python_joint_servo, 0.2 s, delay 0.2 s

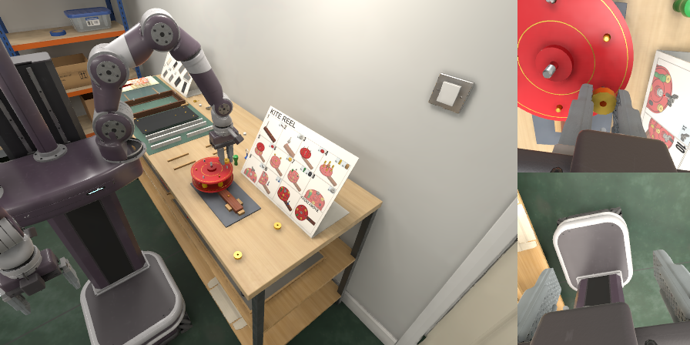R joints -17 16 33 117 0 14 17, 333 -104 100, 0 0 -100, 0 -100 0, 94. L joints 75 12 38 105 0 24 99, 145 502 121, 0 0 -100, 11 99 0, 23. Torso joints 725. Base. Camera 896 93 755, -62 46 -64, 60 80 0
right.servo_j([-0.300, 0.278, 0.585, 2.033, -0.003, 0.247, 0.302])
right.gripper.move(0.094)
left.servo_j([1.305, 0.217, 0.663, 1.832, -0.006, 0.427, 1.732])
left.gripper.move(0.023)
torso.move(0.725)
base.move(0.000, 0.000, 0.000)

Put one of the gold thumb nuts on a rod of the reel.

left.servo_j([1.294, 0.253, 0.686, 1.817, -0.002, 0.381, 1.739])
left.gripper.move(0.001)
